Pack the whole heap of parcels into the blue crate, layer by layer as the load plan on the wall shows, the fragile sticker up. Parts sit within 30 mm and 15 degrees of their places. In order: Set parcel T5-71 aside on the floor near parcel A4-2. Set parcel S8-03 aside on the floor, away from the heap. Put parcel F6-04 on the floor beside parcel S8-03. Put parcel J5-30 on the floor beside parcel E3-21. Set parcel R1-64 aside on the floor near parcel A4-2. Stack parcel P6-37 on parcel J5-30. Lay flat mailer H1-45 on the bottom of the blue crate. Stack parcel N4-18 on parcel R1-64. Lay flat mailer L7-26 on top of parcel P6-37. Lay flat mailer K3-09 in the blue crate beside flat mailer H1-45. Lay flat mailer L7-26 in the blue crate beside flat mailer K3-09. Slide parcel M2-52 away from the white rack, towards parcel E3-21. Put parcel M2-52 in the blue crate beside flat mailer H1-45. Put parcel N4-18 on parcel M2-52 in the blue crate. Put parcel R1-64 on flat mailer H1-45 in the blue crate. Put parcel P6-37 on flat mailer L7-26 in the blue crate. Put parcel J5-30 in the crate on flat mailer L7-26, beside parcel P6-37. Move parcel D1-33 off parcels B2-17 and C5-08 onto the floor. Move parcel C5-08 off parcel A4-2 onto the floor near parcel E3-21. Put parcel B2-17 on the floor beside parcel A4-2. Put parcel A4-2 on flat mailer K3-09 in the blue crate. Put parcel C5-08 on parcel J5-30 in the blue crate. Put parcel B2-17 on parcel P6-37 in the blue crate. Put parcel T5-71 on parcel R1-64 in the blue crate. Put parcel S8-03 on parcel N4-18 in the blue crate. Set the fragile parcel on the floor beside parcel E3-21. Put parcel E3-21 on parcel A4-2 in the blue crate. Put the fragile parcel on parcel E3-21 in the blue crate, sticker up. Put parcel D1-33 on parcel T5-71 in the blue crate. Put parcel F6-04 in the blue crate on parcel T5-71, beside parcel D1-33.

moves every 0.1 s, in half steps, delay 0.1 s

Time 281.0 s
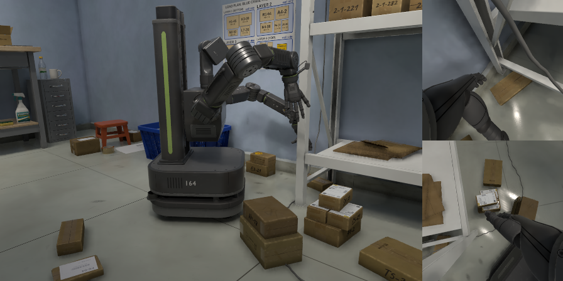C513 R590539585519568571505571430031t558574573i528613588m505621593r482614589l461596578e528491517 L625614681471590467417459462080t513531589i518390590m504389591r489389588l474395571e561535726

L498580494
L499546498
L499522498
hold
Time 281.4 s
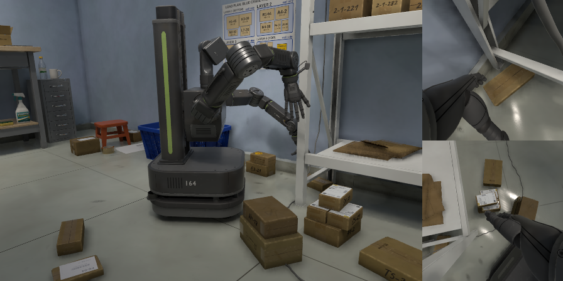C513 R590539585519568571505571430031t558574573i528613588m505621593r482614589l461596578e528491517 L625629680471590467416459463080t513531589i518390590m504389591r489389588l474395571e564541723

hold
hold
L506504500503500497500
L513514500504498494500r500501501l501500500
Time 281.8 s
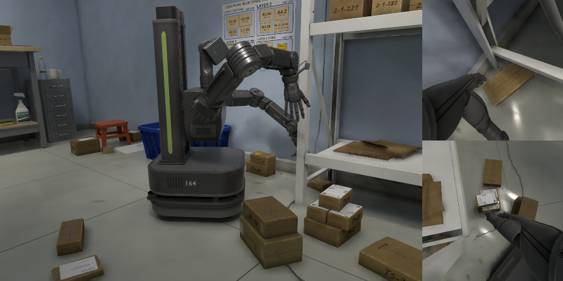C513 R590539585519568571505571430031t558574573i528613588m505621593r482614589l461596578e528491517 L625630680472590467416460463080t513531589i518390590m504389591r489389588l474395571e564542723

L527532499508496487500t500497502i500502501m500501500
L537548498510496480500t500498502i500502502m500502502r500502502l500501501
L550562498514496474500t500497502i500502501m500501500
L556570496516494471500t500500501i500501501m500501502r500502501l500501501
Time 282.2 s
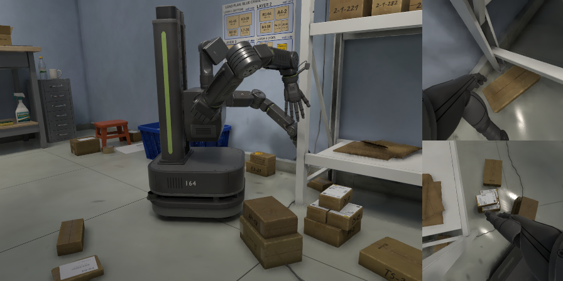C513 R590539585519568571505571430031t558574573i528613588m505621593r482614589l461596578e528491517 L630635680478593470414467460080t513529591i518392591m504391592r489391589l475397572e566544720

L556572496516494471500t500499500m500501500
L552568497514494472500t500496503i500503502m500502501r500502501l500500499
L541560497511496477500t500499501i500499500m500501500r500501501
L529554499t500498502i500501501m500501501r500503503l500500501
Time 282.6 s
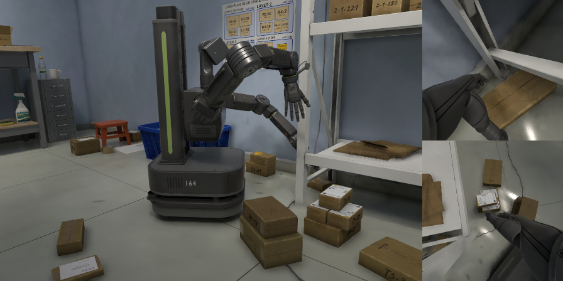C513 R590539585519568571505571430031t558574573i528613588m505621593r482614589l461596578e528491517 L638646679492597477412483456080t513527593i518394592m504392592r490393590l475399575e571551712

L516554499t500501500i500501501r500501501
L508554499503498495500t500497502i500505504m500504504r500503503l501501501
L502552499
L500544500t500498501i500501500m500499500
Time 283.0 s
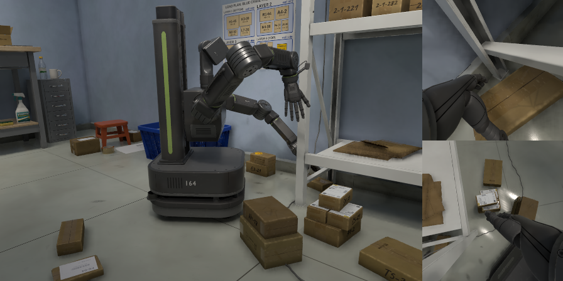C513 R590539585519568571505571430031t558574573i528613588m505621593r482614589l461596578e528491517 L641655679497598479412488455080t513525594i518396594m504394595r490395593l476400576e572559707

L498530501t500496503i500502501m500501500
Lt500501500i500501501m500502502
Lt500501500i500501501m500502501
Lt500495502i500504502m500503501r500505503l500504504
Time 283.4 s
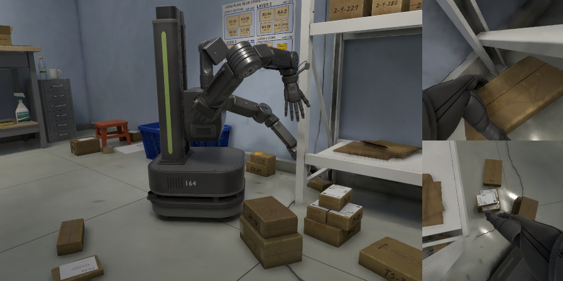C513 R590539585519568571505571430031t558574573i528613588m505621593r482614589l461596578e528491517 L641660679498598479412488454080t513523596i518398596m504396596r490396594l476400576e572563704

Lt500497502i500504503m500504503r500506504l500505504
Lt500492505i500509506m500509507r500511506l500509507
Lt500491506i500510507m500511508r500513506l500510507
Lt500495503i500512506m500512505r500512504l500510507
